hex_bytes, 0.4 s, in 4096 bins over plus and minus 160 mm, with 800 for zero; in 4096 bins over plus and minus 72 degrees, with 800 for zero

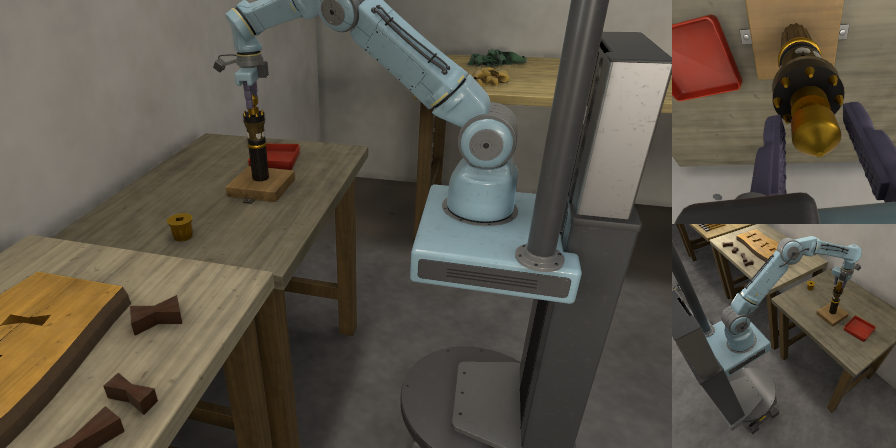R -230 385 1359, 1 100 -1, -12 -1 -99, 40. Base. Camera 1419, -1 49 87, 100 3 0

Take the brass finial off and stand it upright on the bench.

88A8587FB80B7FFC60823800800800
